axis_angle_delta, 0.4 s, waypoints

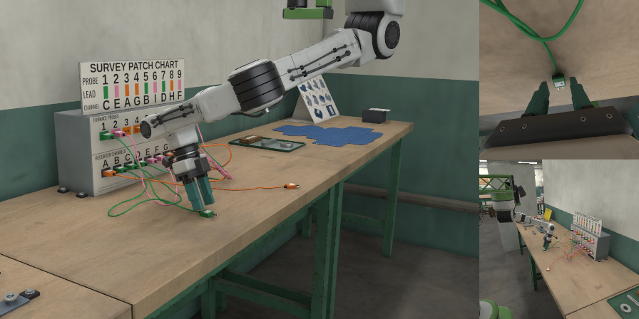R 672 223 35, -37 -1 -93, 3 -100 0, 42. Base. Camera -16 1195 449, 50 -83 -24, -86 -52 2

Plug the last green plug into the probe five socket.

position: -0.5 0.0 -1.7; rotation: 0.04 0.04 -1.00 0.3; gripper: 1.2
base: 0.0 0.0 0.0
